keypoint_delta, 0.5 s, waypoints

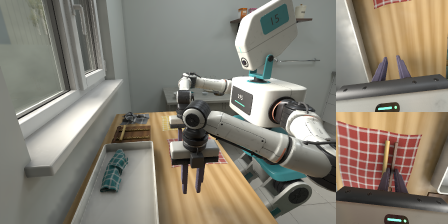R 67 469 766, 0 100 0, -100 0 -10, 16. L 67 418 447, -1 99 10, 100 0 9, 31. Base. Camera 485, -1 34 94, 100 1 0

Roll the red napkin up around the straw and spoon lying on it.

R500493500505501500496501500 L500500503 B500500500
